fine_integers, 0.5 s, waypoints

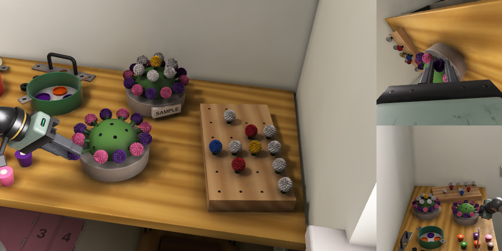R 439 21 95, 29 -68 -68, 16 73 -66, 24. Camera -218 -307 736, 78 9 -62, 14 -99 4
43889,2149,9464,598,26081,-10383,2351

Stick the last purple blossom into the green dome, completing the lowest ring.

46576,369,8226,558,26077,-10363,1970
